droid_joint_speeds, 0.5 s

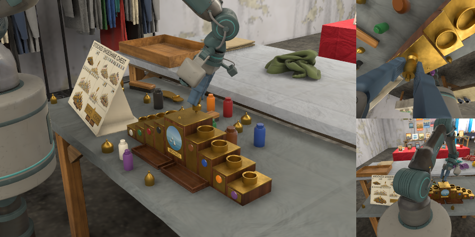R joints 20 54 79 11 66 -158, 581 -159 918, -26 28 -93, -75 -66 1, 25. Torso joints 252. Base. Camera 45 -1201 1340, 39 84 -38, 90 -43 -3

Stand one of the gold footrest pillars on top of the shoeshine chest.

[0.00, 0.03, -0.01, 0.00, -0.02, 0.00, 1.00, 0.000, 0.000, 0.000, 0.000]
